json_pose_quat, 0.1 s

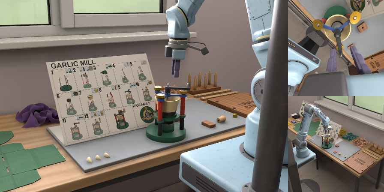R 460 21 1007, 1 3 -100, 90 -44 0, 34. Base. Camera -412 693 1252, 81 -50 -29, -52 -85 1
{"arm": {"position": [0.460, 0.021, 1.007], "rotation": [0.010, -0.847, -0.531, -0.013], "gripper": 0.034}, "base": [0.000, 0.000, 0.000]}

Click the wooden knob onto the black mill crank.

{"arm": {"position": [0.459, -0.025, 1.001], "rotation": [0.031, -0.820, -0.570, -0.039]}}
